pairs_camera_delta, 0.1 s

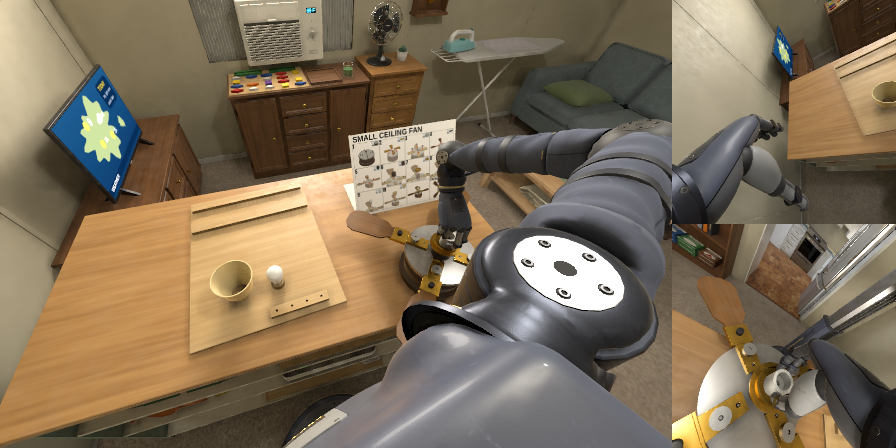R 313 37 714, 0 63 77, 14 77 -63, 29, tips 14 23 124, 24 67 125, 6 67 125, -10 41 57, -21 40 52. L -465 204 190, 0 64 77, 64 59 -49, 96, tips 15 12 123, 21 -106 124, 4 -106 125, -13 -107 122, -28 -104 102. Base. Head -40 50. Camera 760, 0 -64 -77

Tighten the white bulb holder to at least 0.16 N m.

R: position x=+1 y=+1 z=+0 rotation rx=+0.0 ry=+16.2 rz=+20.4 grip=-15 thumb thumb_x=+3 thumb_y=+16 thumb_z=-4 index index_x=-1 index_y=-9 index_z=-3 middle middle_x=+0 middle_y=-8 middle_z=-3 ring ring_x=+0 ring_y=+1 ring_z=-1 little little_x=+0 little_y=+0 little_z=+0 | L: position x=+0 y=+0 z=+0 | base forward=+0 left=+0 turn_left=+0.0 | head pan=+0.1 tilt=+0.0
